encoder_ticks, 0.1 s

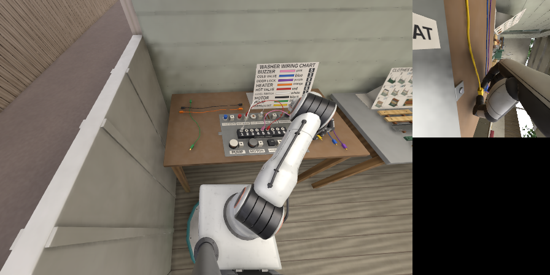R joints 35 61 70 -93 71 39, 499 -580 6, -69 -33 -64, 43 -90 1, 10, tips 24 43 154, 25 87 156, 9 61 105, -14 57 94, -30 55 84. Torso joints 537. Base. Head 0 56. Camera 13 154 751, 55 0 -83, 0 -100 0
2444,2738,2842,986,2855,2496,10,24,43,154,25,87,156,9,61,105,-14,57,94,-30,55,84,537,0,0,2048,2048,2690

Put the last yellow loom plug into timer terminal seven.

2444,2740,2841,987,2853,2498,4,24,47,154,25,82,156,8,62,104,-14,57,94,-30,55,84,537,0,0,2048,2048,2690
